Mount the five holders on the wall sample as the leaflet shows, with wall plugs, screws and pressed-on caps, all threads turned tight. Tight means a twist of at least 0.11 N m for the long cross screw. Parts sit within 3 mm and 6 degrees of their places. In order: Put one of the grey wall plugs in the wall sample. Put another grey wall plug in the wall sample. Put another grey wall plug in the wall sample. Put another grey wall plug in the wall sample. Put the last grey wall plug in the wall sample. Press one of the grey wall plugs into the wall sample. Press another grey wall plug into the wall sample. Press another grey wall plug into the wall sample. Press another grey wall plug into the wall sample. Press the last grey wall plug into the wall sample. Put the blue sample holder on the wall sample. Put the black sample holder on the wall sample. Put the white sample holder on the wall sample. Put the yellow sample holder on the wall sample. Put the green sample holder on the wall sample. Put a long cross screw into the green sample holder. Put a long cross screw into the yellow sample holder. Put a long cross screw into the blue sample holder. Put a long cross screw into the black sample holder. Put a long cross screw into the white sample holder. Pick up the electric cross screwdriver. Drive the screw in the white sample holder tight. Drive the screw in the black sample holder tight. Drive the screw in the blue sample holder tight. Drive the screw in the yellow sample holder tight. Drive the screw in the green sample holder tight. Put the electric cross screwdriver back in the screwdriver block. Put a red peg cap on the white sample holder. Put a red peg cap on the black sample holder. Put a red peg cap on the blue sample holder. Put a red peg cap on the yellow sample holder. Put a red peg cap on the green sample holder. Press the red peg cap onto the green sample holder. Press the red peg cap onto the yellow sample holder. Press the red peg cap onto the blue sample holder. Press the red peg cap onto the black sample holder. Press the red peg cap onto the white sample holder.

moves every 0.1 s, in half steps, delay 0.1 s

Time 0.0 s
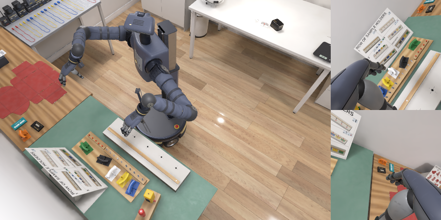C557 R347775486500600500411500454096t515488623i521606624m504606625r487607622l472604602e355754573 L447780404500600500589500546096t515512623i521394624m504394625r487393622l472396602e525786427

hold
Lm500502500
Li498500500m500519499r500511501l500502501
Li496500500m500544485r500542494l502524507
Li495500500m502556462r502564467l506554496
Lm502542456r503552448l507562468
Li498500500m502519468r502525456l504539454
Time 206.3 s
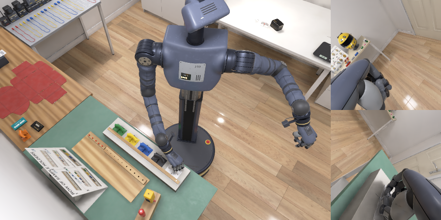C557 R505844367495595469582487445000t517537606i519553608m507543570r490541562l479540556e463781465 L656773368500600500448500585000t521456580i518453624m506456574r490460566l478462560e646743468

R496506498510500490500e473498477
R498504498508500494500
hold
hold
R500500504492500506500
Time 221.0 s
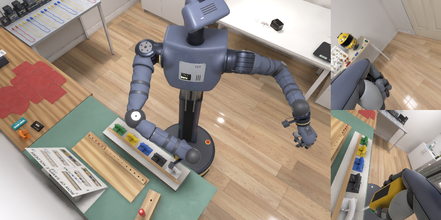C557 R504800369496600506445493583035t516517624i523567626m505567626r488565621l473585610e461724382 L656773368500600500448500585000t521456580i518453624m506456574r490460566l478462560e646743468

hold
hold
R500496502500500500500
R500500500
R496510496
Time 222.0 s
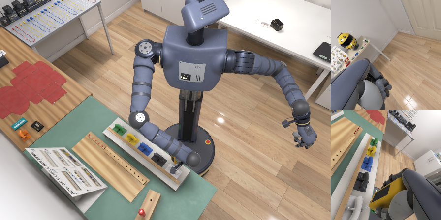C557 R503805368496600506442493581035t516517624i523567625m505567625r488565621l472586610e463726383 L656773368500600500448500585000t521456580i518453624m506456574r490460566l478462560e646743468

R500516500
R500518500
R498520500
R498520500t504545483i497476491m500485495r500495499
R498520500
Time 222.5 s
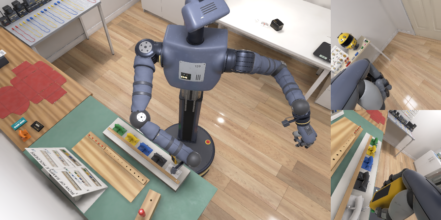C557 R503806368496600506442493581035t516517624i522567625m504567625r488565621l472586610e463726383 L656773368500600500448500585000t521456580i518453624m506456574r490460566l478462560e646743468

R498522500
R498522502
R500522502
R498524502
R498524500
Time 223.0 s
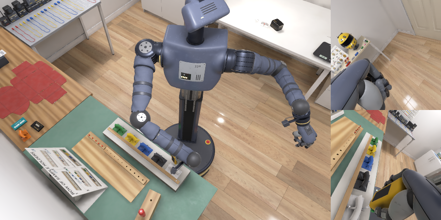C557 R503807368496600505441493581035t517517624i520568625m504567625r487565621l472586610e463727383 L656773369500600500448500585000t521456580i518453624m506456574r490460566l478462560e646743468

R498524500
R498524500
R498524502
R498524502
R498524500
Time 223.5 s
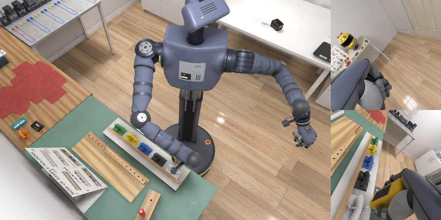C557 R503807368496600506442493581035t517517624i520568625m504567625r487565621l472586610e464727383 L656773369500600500448500585000t521456580i518453624m506456574r490460566l478462560e646743468

R498526500
hold
R498526502
hold
R498526502
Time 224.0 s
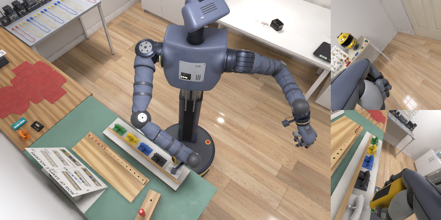C557 R503808368496600506442493581035t517517624i520568625m504567625r487565621l472586610e464728383 L656773369500600499448500585000t521456580i518453624m506456574r490460566l478462560e646743468

R498526500
R498526500
hold
hold
hold
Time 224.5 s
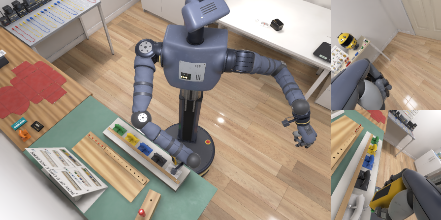C557 R503809368496600506442493581035t517517624i520568625m504567625r487565621l472586610e464728384 L656773369500600499448500585000t521456580i518453624m506456574r490460566l478462560e646743468

hold
hold
hold
R500512504500476498500e500516506
R500502502500448498500e498518508
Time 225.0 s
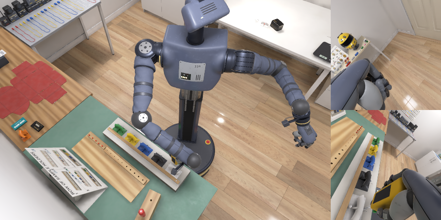C557 R503809368495600505434493575035t513518624i521568625m504569626r487567622l472587610e465729384 L656773368500600500448500585000t521456580i518453624m506456574r490460566l478462560e646743468

R500498498502436498500e500512506
R500496496502432498500t503545483i500475491m500485495r501494498
R500492500500436500500e500490496
R500490500498444500500t497545483i500473490m501487495r501497499e498486494
R500490496500450500500t492544483
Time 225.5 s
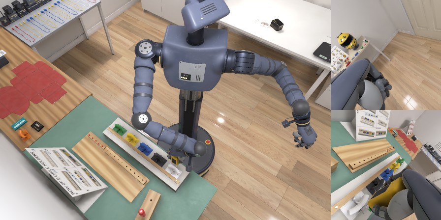C557 R503808368494600502404494526034t525518624i521569626m503565625r488561620l472587610e464729384 L656773368500600500448500585000t521456580i518453624m506456574r490460566l478462560e646743468

R500488496500454502500t489544482
R502488498498464502500
R502488500498474500500t490545482
R502490502500486498500t496545483i497475490
R500498502500494500500
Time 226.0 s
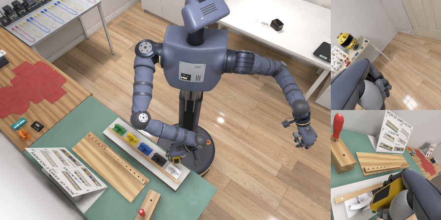C557 R503807367493600500400493497035t509517624i523566626m505569626r487568622l472587610e464725382 L656773368500600500448500585000t521456580i518453624m506456574r490460566l478462560e646743468

R498500500
Rt505544484i498477491m500484494
R500500500
hold
hold
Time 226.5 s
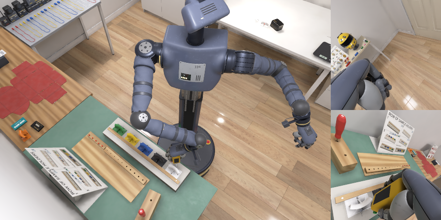C557 R503807367493600500400493497035t509517624i520567625m504569626r487568622l472587610e464725382 L656773368500600500448500585000t521456580i518453624m506456574r490460566l478462560e646743468

R500500504
Rt506544484
hold
hold
R488478518500504490500
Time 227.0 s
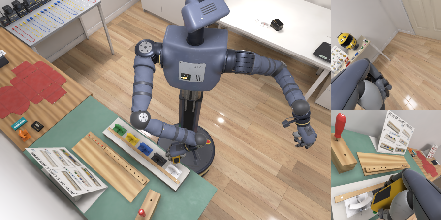C557 R503807367493600500400493497035t509517624i520567625m504569626r487568622l472587610e464725382 L656773368500600500448500585000t521456580i518453624m506456574r490460566l478462560e646743468

R471458537501508478500
R449456557503522470500
R434468572505538472500t507545484e383468527
R432482570506546498500e434474516
R443494557507546524500e494480498
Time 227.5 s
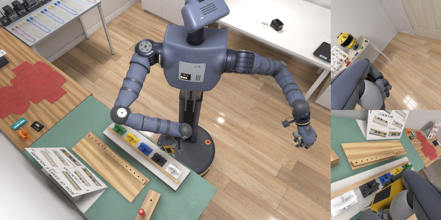C557 R490799382510599501403510522035t510517624i520567625m504569626r487568622l472587610e440718386 L655773368500600500448500585000t521456580i518453624m506456574r490460566l478462560e646743468

R457508533507536530500e512490492
R468516511503524522500
R478514503502512512500
R486504502
hold
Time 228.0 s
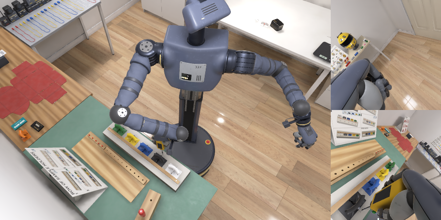C557 R482802387494600503409493541035t510517624i520567625m504568626r487567622l472587610e442718386 L656773368500600500448500585000t521456580i518453624m506456574r490460566l478462560e646743468

hold
hold
hold
hold
hold
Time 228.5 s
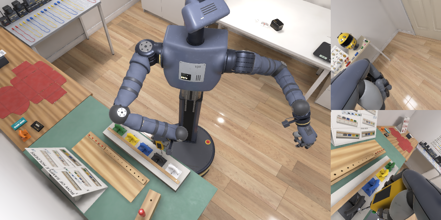C557 R482802387494600503409493541035t510517624i520567625m504568626r487567622l472587610e442718386 L656773368500600500448500585000t521456580i518453624m506456574r490460566l478462560e646743468

R498498500
hold
hold
hold
R496506494502502500500
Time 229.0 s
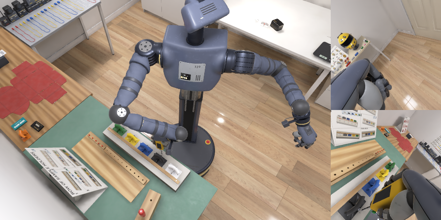C557 R481802386494600503409493541035t510517624i520567625m504568626r487567622l472587610e442718386 L656773368500600500448500585000t521456580i518453624m506456574r490460566l478462560e646743468

R492516490
R494516494502500502500
R498512498
R500510500
R500512500
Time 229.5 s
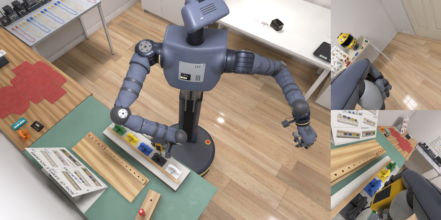C557 R480805385493600504409492541035t510517624i520567625m504568626r487567622l472587610e443720386 L656773368500600500448500585000t521456580i518453624m506456574r490460566l478462560e646743468

R500518502
R500522502500500498500
R498524500t509545483i500476491
hold
R498524500
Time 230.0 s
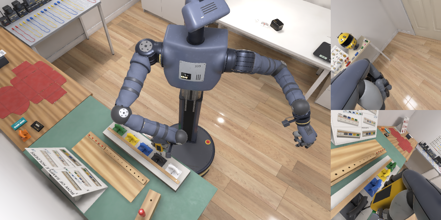C557 R481806385493600505409492541035t512517624i521567626m504568626r487567622l472587610e443720386 L656773369500600499448500585000t521456580i518453624m506456574r490460566l478462560e646743468

R498526500
hold
R498526500
R496526500
R496526500
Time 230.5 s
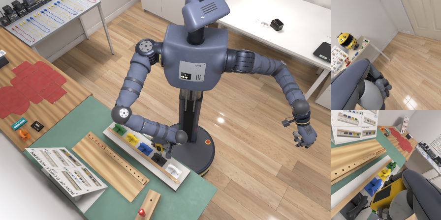C557 R481807385493600505409492541035t512517624i522567626m504568626r487567622l472587610e443721386 L656773369500600499448500585000t521456580i518453624m506456574r490460566l478462560e646743468

R498526500
R498526500
R498526500
R498526500
R498526500
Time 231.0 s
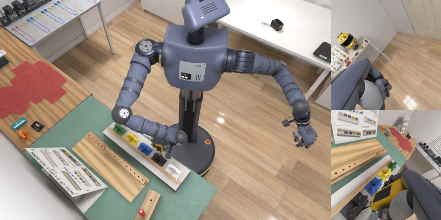C557 R481807385493600505409492541035t512517624i522567626m504568626r487567622l472587610e443721386 L656773369500600499448500585000t521456580i518453624m506456574r490460566l478462560e646743468

R498528500
hold
R498528500
hold
R496528500
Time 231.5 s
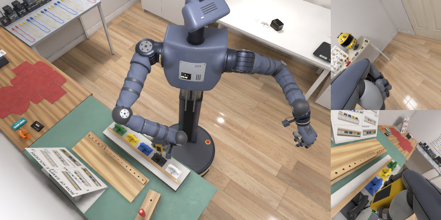C557 R481808385493600505409492541035t512517624i522567626m504568626r487567622l472587610e444722386 L656773369500600499448500585000t521456580i518453624m506456574r490460566l478462560e646743468

R496528500
R498528500
hold
R498526500
hold
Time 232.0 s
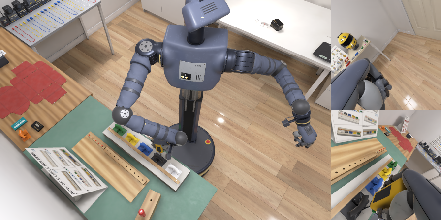C557 R480809385493600505409492541035t509518623i522566625m504569626r487568622l472587610e444722386 L656773369500600499448500585000t521456580i518453624m506456574r490460566l478462560e646743468

hold
hold
hold
R500514502502476498500
R502506500502448498500
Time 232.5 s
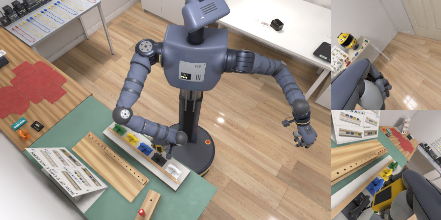C557 R481809385492600504404492527035t509518623i522567625m505570626r487568622l472587610e445721386 L656773368500600500448500585000t521456580i518453624m506456574r490460566l478462560e646743468

R502500498500436498500t510544484
R502498498500432498500
R504496500500434500500e502492498
R504494500498442500500t502545483i498474490m500485495e494502504
R502492500498450500500t496545482m501487495e486506508
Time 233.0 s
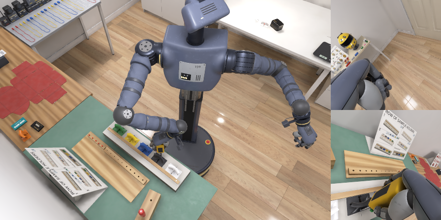C557 R481808384493600500404493474034t522518624i521569626m504566626r488561621l472587610e446718385 L656773368500600500448500585000t521456580i518453624m506456574r490460566l478462560e646743468

R504490498498456502500t491545482i499472489r500499500e488500504
R504490498498464502500t489545482e498494500
R502492500500472502500t488545482e498484496
R500492502500484502500
R500492502t494544482r502494498
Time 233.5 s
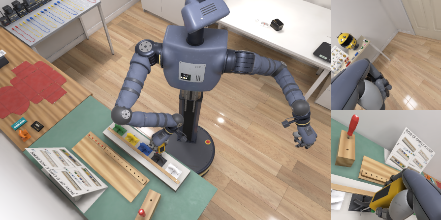C557 R482808384492600497415492448035t508518624i520567625m504569626r486568623l472587610e444717385 L656773368500600500448500585000t521456580i518453624m506456574r490460566l478462560e646743468

Rt500543484i500475491m500484494
hold
Rt507543485i500478491r501490497
hold
hold
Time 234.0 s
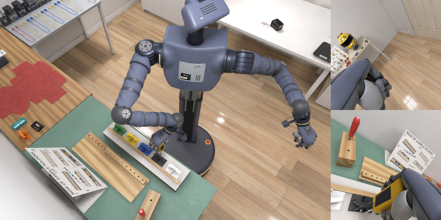C557 R482808384492600497415492448034t502517623i522564625m504569626r487570623l472587610e444717385 L656773368500600500448500585000t521456580i518453624m506456574r490460566l478462560e646743468

hold
R500500502t509544485i499480492r501490497
hold
hold
Rt510544485r501491497
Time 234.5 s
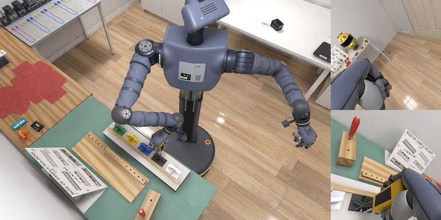C557 R482808384492600497415492448034t503517623i523564625m504569626r487570623l472587610e444717385 L656773368500600500448500585000t521456580i518453624m506456574r490460566l478462560e646743468

R498486508500510496500
R490466520498530492500
R481458532498546486500
R473466537500552482500t511544485i497480492r501492498
R469478539502556480500
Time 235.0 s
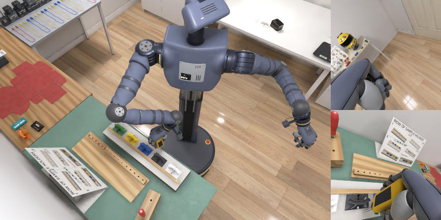C557 R479800390501600497403500476034t503517623i523564625m504569626r487570622l472587610e434716389 L656773368500600500448500585000t521456580i518453624m506456574r490460566l478462560e646743468

R469488539504560482500
R471494539506560488500
R477496539508558494500
R479496539512560500500
R479492539512560506500
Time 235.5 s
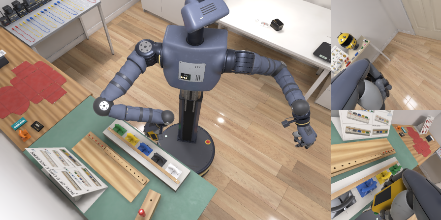C557 R471799401509600500406509533035t504517623i521565625m504569626r487570622l472587610e420720399 L655773368500600500448500585000t521456580i518453624m506456574r490460566l478462560e646743468

R473494533512558512500t511544484i499478491
R463500525512558516500
R456508511510554516500
R452518495506550512500
R464520489504538508500
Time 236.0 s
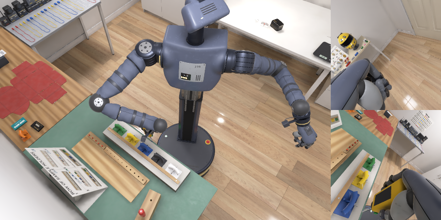C557 R461800406498600506436494577035t505517623i522565625m504569626r487570622l472587610e413722407 L656773368500600500448500585000t521456580i518453624m506456574r490460566l478462560e646743468

R484510494
hold
hold
hold
hold
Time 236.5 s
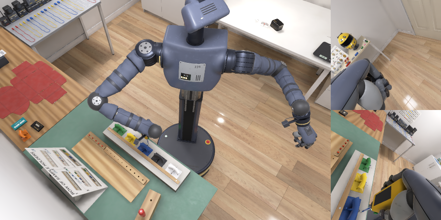C557 R459802405497600508442492581035t505517623i522565625m504569626r487569622l472587610e413722408 L656773368500600500448500585000t521456580i518453624m506456574r490460566l478462560e646743468

R498498500
R498496498
Rt511545484m501483493r500493498
hold
hold
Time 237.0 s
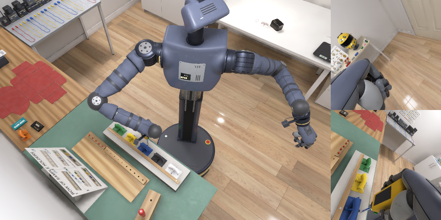C557 R458802405497600507442492581035t506517623i522565625m505569626r487569622l472587610e413722408 L656773368500600500448500585000t521456580i518453624m506456574r490460566l478462560e646743468

R496508498500502502500
R492516494502502504500
R494514494
R500510498e506500494
R502512502
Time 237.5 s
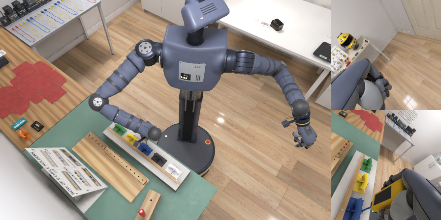C557 R457805404495600509443490581035t506517623i522565625m505569626r487569622l472587610e414723407 L655773368500600500448500585000t521456580i518453624m506456574r490460566l478462560e646743468

R502516502
R500520502
R498524500t512545484m499484494r501493498
R498526498
R498526498
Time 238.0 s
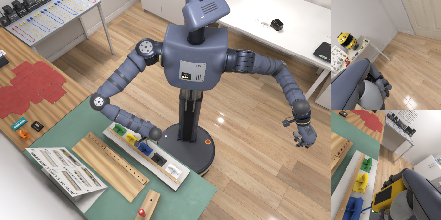C557 R458805404495599509442490581035t506517623i522565625m505569626r487569622l472587610e414723406 L656773369500600500448500585000t521456580i518453624m506456574r490460566l478462560e646743468

R496526500
R494526502
R496528504
R498528502500500500500
R496528500
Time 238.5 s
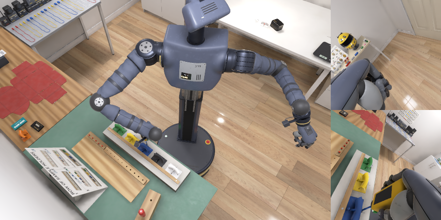C557 R458806404495600508442490581035t507517623i522566625m504569626r487569622l472587610e415724406 L656773369500600499448500585000t521456580i518453624m506456574r490460566l478462560e646743468

R494528498
R494528502
R496528502
R498530500
hold
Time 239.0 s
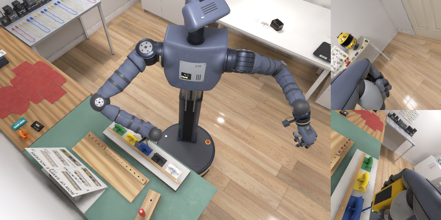C557 R458807404496600508442491581035t507517623i522566625m504569626r487569622l472587610e415724406 L656773369500600499448500585000t521456580i518453624m506456574r490460566l478462560e646743468

R494530502
R494530502
R496530500
R496530500
R494530502
